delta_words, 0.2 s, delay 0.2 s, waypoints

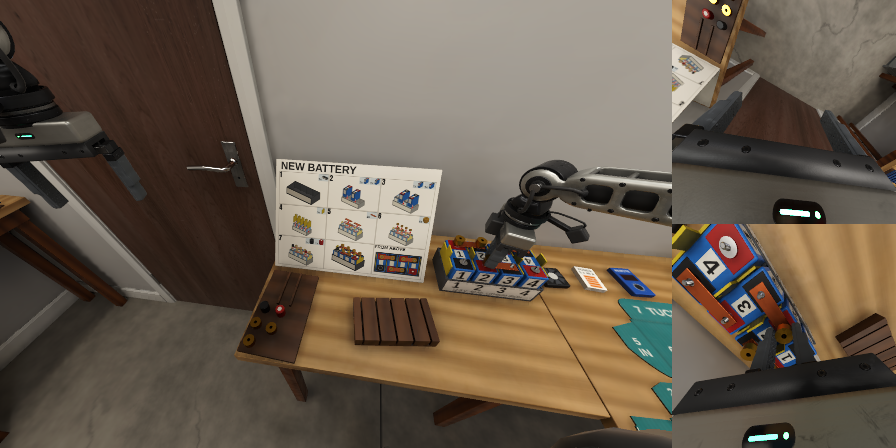R 365 413 334, 0 100 0, -45 0 -89, 23. L -393 214 305, 0 100 0, -98 0 -17, 110. Base. Camera 535, 0 67 74, 100 0 0

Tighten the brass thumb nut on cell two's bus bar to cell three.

R right 0 ccw 19 open 8 L right 0 tipaway 0 B500500500
